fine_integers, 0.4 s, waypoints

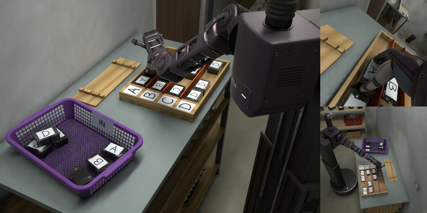R 195 -675 53, 20 0 -98, -66 -74 -14, 78, tips 14 -7 104, 18 84 106, 4 83 105, -10 83 102, -23 81 89. Base. Camera 516 708 924, -20 -77 -61, -97 25 1
19533,-67532,5299,-28414,11092,-2908,7803,1398,-719,10367,1756,8381,10594,358,8308,10535,-1037,8327,10246,-2291,8092,8938,0,0,0

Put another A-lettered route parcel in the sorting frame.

19583,-67339,4899,-28504,10942,-2911,6395,1343,-276,10465,1755,8279,10645,393,8148,10533,-1037,8273,10247,-2297,8142,8912,-15,-16,2
